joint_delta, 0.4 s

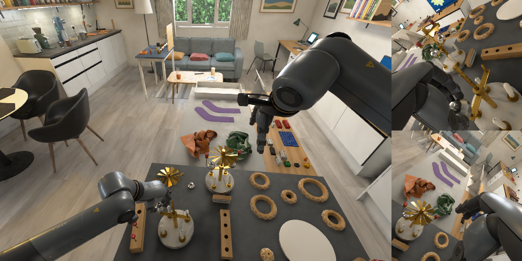R joints 66 57 -36 110 -121 96 -126, 538 -91 484, 0 0 -100, 100 0 0, 96, tips 17 -13 122, 29 106 123, 6 107 125, -18 107 121. L joints -6 57 -27 128 43 -50 4, 446 204 176, 1 -1 -100, -76 65 -2, 27, tips 16 -23 124, 25 -65 125, 6 -66 124, -14 -43 56. Torso joints 845. Base. Camera 135 15 792, 78 14 -62, 17 -98 0

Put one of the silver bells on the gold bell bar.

L497496494494494505498485t503482496i499510497m500508497r500500500
